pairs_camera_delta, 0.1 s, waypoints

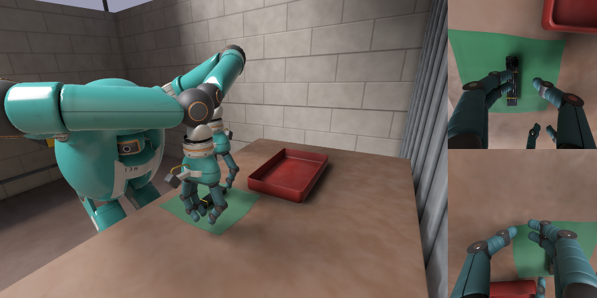R -41 145 498, 5 94 35, -80 -17 58, 17, tips 0 -17 145, 12 17 146, -12 17 146. L -8 92 638, 14 95 28, 80 6 -59, 33, tips 0 25 145, 12 -24 147, -12 -25 147. Base. Camera 358, -5 -94 -34

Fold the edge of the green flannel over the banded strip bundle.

R: position x=+11 y=+3 z=+15 rotation rx=+0.0 ry=+1.5 rz=+0.2 grip=+1 thumb thumb_x=+0 thumb_y=+0 thumb_z=+0 index index_x=+0 index_y=+0 index_z=+0 middle middle_x=+0 middle_y=+0 middle_z=+0 | L: position x=+42 y=-1 z=+6 rotation rx=+1.9 ry=-0.9 rz=+2.2 grip=-1 thumb thumb_x=+0 thumb_y=+0 thumb_z=+0 index index_x=+0 index_y=+0 index_z=+0 middle middle_x=+0 middle_y=+0 middle_z=+0 | base forward=+0 left=+0 turn_left=+0.0
